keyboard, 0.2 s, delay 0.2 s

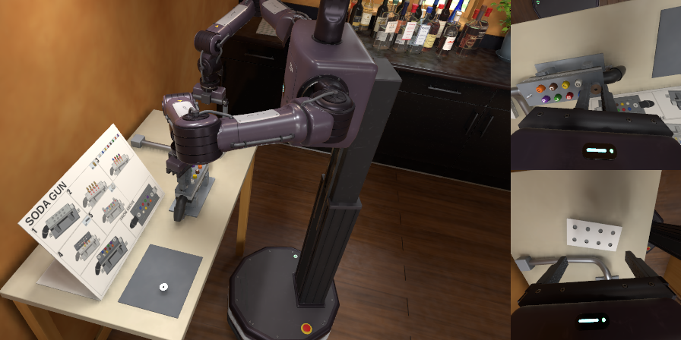R -107 795 1207, 0 100 0, 97 0 -23, 110. L -153 832 868, 0 100 0, -46 0 -89, 20. Base. Camera 1812, 6 66 75, 100 -9 0

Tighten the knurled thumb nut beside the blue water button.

L> e23 x20
